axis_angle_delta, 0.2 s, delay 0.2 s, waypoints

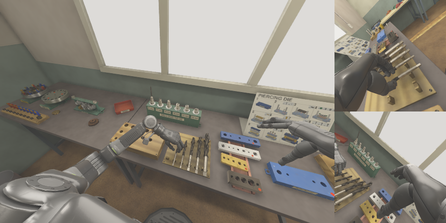R 386 -208 314, 24 29 -93, 81 46 36, 96, tips 15 -12 123, 21 106 124, 4 106 125, -13 107 122, -28 104 102. L 404 109 47, 2 -27 -96, -6 96 -27, 17, tips 15 -31 124, 23 -63 125, 6 -64 125, -10 -40 66, -21 -39 59. Base. Head 21 41. Camera 70 30 626, 70 28 -65, 36 -93 0

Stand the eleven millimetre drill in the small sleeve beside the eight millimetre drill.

right position: 0.0 0.0 0.0
left position: -0.1 -0.4 -1.5; rotation: -0.22 -0.04 -0.98 0.4; gripper: 1.5; thumb: 0.0 -0.2 0.0; index: 0.0 0.3 0.0; middle: 0.0 0.3 0.0; ring: 0.0 0.0 0.1; little: 0.0 0.0 0.0
base: 0.0 0.0 0.0
head: 0.1 0.0
